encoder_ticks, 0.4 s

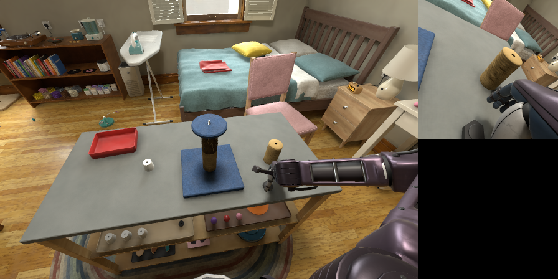R joints 86 82 -123 128 -154 68 -63, 363 -350 848, 5 8 -100, 70 -71 -2, 77, tips 12 -6 104, 18 85 105, 3 84 106, -11 84 103, -23 82 89. Torso joints 664. Base. Camera 107 -30 1392, 68 -23 -70, -33 -95 -1
3026,2981,644,3503,294,2824,1329,77,12,-6,104,18,85,105,3,84,106,-11,84,103,-23,82,89,664,0,0,2048

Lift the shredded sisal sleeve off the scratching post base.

3050,3078,681,3535,314,2630,1285,79,12,-6,104,18,85,105,3,85,106,-11,85,102,-23,85,87,664,0,0,2048
